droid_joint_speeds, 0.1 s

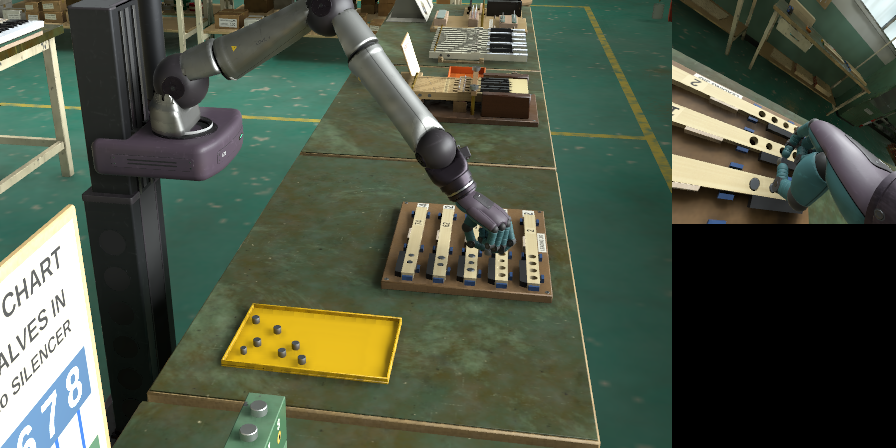R joints -2 64 -25 73 66 16 -47, 721 -130 872, 0 0 -100, 97 -24 0, 2, tips 18 34 106, 19 58 109, 6 44 66, -10 41 59, -21 41 53. Torso joints 739. Base. Camera 697 -1621 1621, -17 89 -42, 98 18 0

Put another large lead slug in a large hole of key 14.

[0.02, 0.12, 0.12, -0.12, 0.00, -0.10, -0.03, 1.00, 0.000, 0.000, 0.000, 0.000, 0.000, 0.000, 0.000, 0.000, 0.000, 0.000, 0.000, 0.000, 0.000, 0.000, 0.000, 0.000, 0.000, 0.000, 0.00]
